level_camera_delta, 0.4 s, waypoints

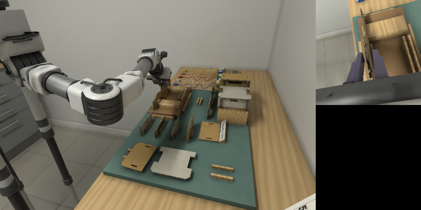R 1 371 919, 20 77 61, 95 1 -32, 19. Base. Camera 481, -3 47 88, 100 7 0

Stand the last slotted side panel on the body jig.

R525441490500501500500 B500500500
